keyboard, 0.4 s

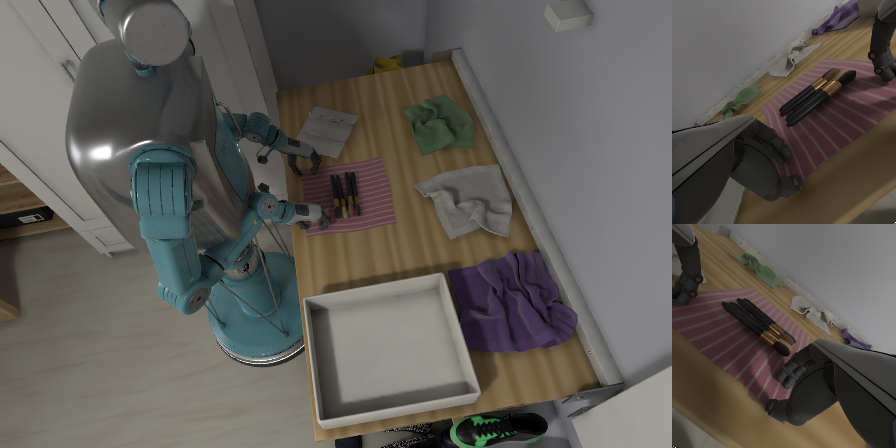R -186 1119 722, 2 99 11, 99 -3 15, 28, tips 15 25 124, 21 68 125, 4 68 125. L -214 1119 926, 4 99 -10, -99 3 -15, 28, tips 15 -26 124, 21 -68 125, 4 -68 125. Base. Camera 1915, -9 84 54, 99 11 0

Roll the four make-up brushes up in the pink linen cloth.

R> x26 thumb 1 20 -5 index 0 -13 -3 middle 0 -8 -3 L> f1 x24 thumb 1 -17 -5 index 0 12 -3 middle 0 7 -2
